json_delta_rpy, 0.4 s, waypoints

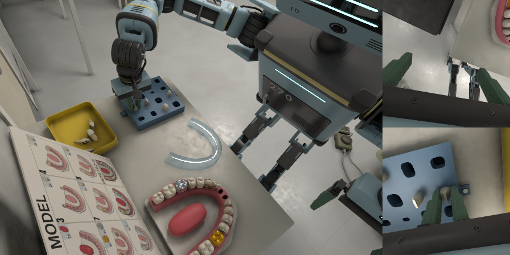R 517 -352 46, 0 0 -100, 99 -14 0, 17. L 462 273 224, 0 0 -100, 0 -100 0, 110. Base. Camera 788 126 644, -48 -38 -79, -73 67 12

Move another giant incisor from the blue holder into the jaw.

{"right": {"position": {"x": 0.0, "y": 0.0, "z": 11.0}, "grip": 0.00}, "base": {"forward": -0.4, "left": -0.4, "turn_left": 0.0}}
